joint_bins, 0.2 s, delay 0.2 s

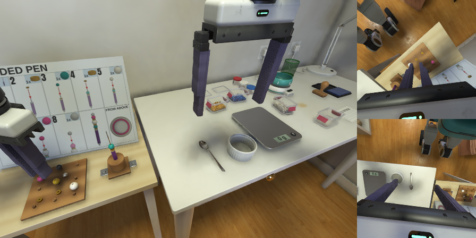R joints 144 44 -114 102 -51 98 -127, 384 -215 1022, 0 0 -100, 0 100 0, 128. L joints 121 40 -116 98 113 -82 21, 471 206 868, 0 -1 -100, 49 87 -1, 20. Torso joints 214. Base. Camera 152 -28 1196, 75 -25 -61, -32 -95 0

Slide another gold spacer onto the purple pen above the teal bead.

128 128 128 128 128 128 128 255 122 132 125 130 122 133 130 40 128 128 128 128
